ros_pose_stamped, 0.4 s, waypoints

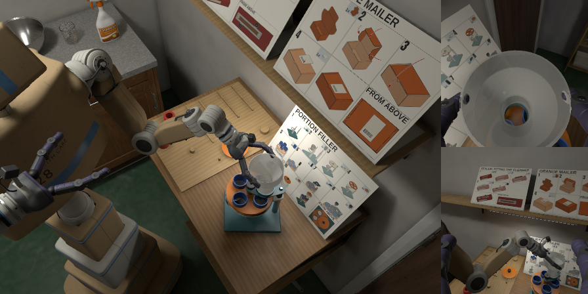R 283 -26 669, 18 98 -7, 98 -18 1, 126, tips 0 -74 146, 0 74 147. L 582 336 317, 80 1 -61, 1 -100 0, 105, tips 0 62 146, 0 -60 147. Base. Camera 734 -254 1289, -27 51 -82, 89 46 0
right_pose: {position: {x: 0.2833, y: -0.0260, z: 0.6688}, orientation: {x: -0.558, y: -0.473, z: -0.525, w: 0.434}}
right_gripper: {position: 0.1261}
right_thumb: {thumb_x: 0.0000, thumb_y: -0.0744, thumb_z: 0.1461}
right_index: {index_x: 0.0000, index_y: 0.0736, index_z: 0.1467}
left_pose: {position: {x: 0.5824, y: 0.3364, z: 0.3173}, orientation: {x: -0.896, y: -0.004, z: -0.444, w: 0.002}}
left_gripper: {position: 0.1053}
left_thumb: {thumb_x: 0.0000, thumb_y: 0.0621, thumb_z: 0.1464}
left_index: {index_x: 0.0000, index_y: -0.0598, index_z: 0.1466}
base: {forward: 0.0000, left: 0.0000, turn_left: 0.000}

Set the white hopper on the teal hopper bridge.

right_pose: {position: {x: 0.2842, y: -0.0257, z: 0.6687}, orientation: {x: -0.559, y: -0.473, z: -0.525, w: 0.434}}
left_pose: {position: {x: 0.5918, y: 0.3380, z: 0.3112}, orientation: {x: -0.912, y: -0.004, z: -0.409, w: -0.001}}
left_gripper: {position: 0.0906}
left_thumb: {thumb_x: 0.0000, thumb_y: 0.0309, thumb_z: 0.1467}
left_index: {index_x: 0.0000, index_y: -0.0115, index_z: 0.1417}
base: {forward: 0.0001, left: 0.0000, turn_left: 0.000}
